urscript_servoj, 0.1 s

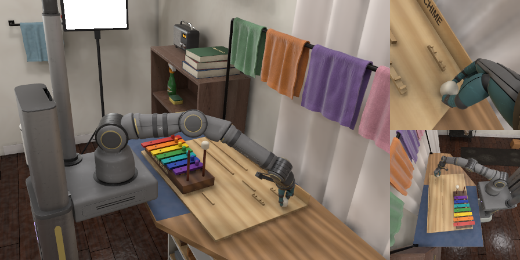R joints 25 74 -26 48 71 54 -88, 594 -281 39, 0 0 -100, 95 30 0, 14, tips 13 20 104, 13 57 105, 5 37 58. Torso joints 580. Base. Camera -250 -1035 838, 46 77 -44, 87 -49 4
servoj([0.4405, 1.2966, -0.4619, 0.8372, 1.2468, 0.9346, -1.5364])
rq_move(209)
set_thumb([0.013, 0.020, 0.104])
set_index([0.013, 0.057, 0.105])
set_middle([0.005, 0.037, 0.058])
set_torso([0.580])
set_base([0.000, 0.000, 0.0000])

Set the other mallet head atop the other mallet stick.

servoj([0.4319, 1.2133, -0.4735, 0.8725, 1.2092, 1.0003, -1.5336])
rq_move(254)
set_thumb([0.014, 0.031, 0.101])
set_index([0.014, 0.046, 0.102])
set_middle([0.005, 0.037, 0.056])
set_base([0.000, 0.000, 0.0002])
